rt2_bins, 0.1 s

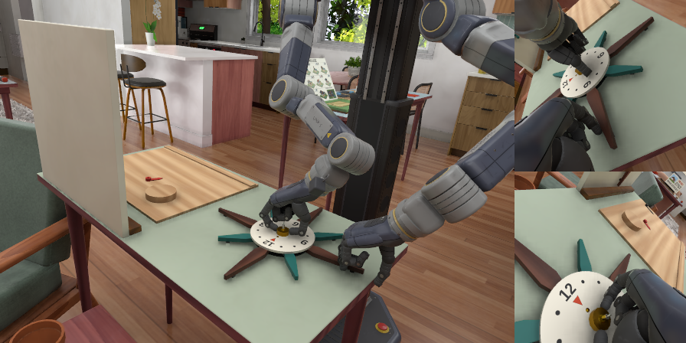R 438 82 797, 0 0 -100, 26 -96 0, 13, tips 12 28 106, 18 67 108, 6 45 62, -10 43 56, -22 42 51. L 432 267 797, 0 0 -100, -13 99 0, 35, tips 15 -12 124, 15 -80 125, 7 -44 75, -10 -40 66, -22 -39 60. Base. Camera 1006 496 1217, -70 -62 -37, -68 73 6

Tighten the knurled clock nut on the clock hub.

0 128 128 129 129 127 158 205 128 126 129 128 130 127 128 128 128 128 128 128 128 128 128 128 128 128 128 128 128 162 128 128 128 128 128 128 128 128 128 128 128 128 128 128 128 128 128 128
